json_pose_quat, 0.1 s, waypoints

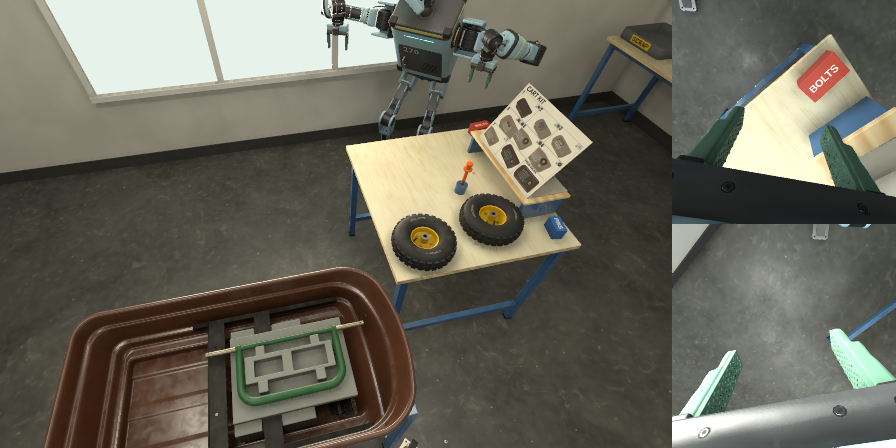R 370 -396 272, -1 1 -100, -21 98 1, 88. L 370 393 272, 0 -1 -100, 21 98 0, 76. Base. Camera 2190 600 1227, -56 -31 -77, -48 87 0
{"right": {"position": [0.370, -0.396, 0.272], "rotation": [0.005, 0.106, -0.994, -0.004], "gripper": 0.088}, "left": {"position": [0.370, 0.393, 0.272], "rotation": [0.002, 0.103, 0.995, -0.002], "gripper": 0.076}, "base": [0.000, 0.000, 0.000]}

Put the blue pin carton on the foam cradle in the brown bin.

{"right": {"position": [0.371, -0.396, 0.271]}, "left": {"position": [0.371, 0.392, 0.272], "rotation": [0.001, 0.106, 0.994, -0.001]}, "base": [-0.085, 0.106, -0.027]}
